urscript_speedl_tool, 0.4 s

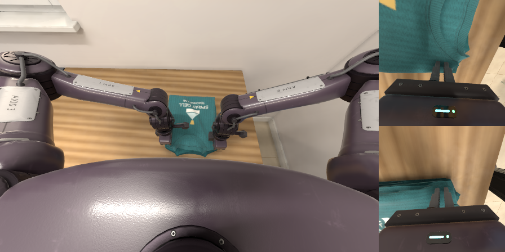R 128 611 201, -1 100 2, -1 1 -100, 10. L -101 609 220, 0 100 0, -1 0 -100, 9. Base. Camera 670, 0 90 44, 100 0 0

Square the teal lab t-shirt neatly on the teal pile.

speedl(in_tool([0.000, 0.000, 0.000, 0.00, 0.00, 0.00]), a=5) # right
rq_move(231) # right
speedl(in_tool([0.000, 0.001, 0.009, 0.00, 0.00, 0.00]), a=5) # left
rq_move(233) # left
set_base([0.000, 0.000, 0.000])
